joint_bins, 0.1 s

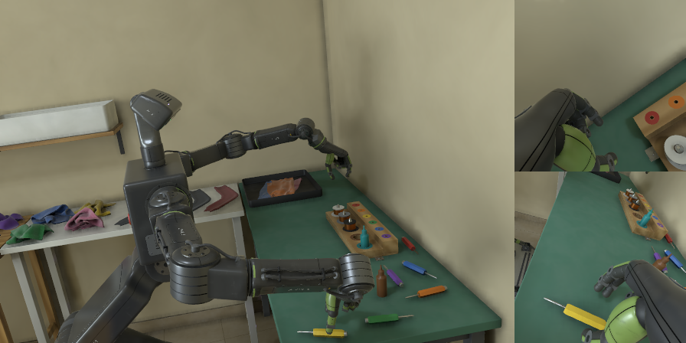R joints 93 89 -103 82 134 -81 -71, 348 -463 50, -21 16 -96, 47 88 4, 52, tips 15 13 124, 24 80 126, 7 81 125, -10 40 66, -21 39 60. L joints 91 33 -79 68 -110 64 -152, 675 189 148, 3 -4 -100, -99 16 -4, 25, tips 15 -19 124, 15 -75 125, 6 -43 74, -10 -40 66, -21 -39 60. Torso joints 282. Base. Camera 55 -1254 663, 20 94 -29, 96 -24 -12

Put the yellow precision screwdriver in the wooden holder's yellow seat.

128 128 128 129 128 128 129 139 128 128 128 128 128 128 128 128 128 128 128 128 128 128 128 128 128 128 128 128 128 128 66 128 128 128 128 128 128 128 128 128 128 128 128 128 128 128 128 128 128 128
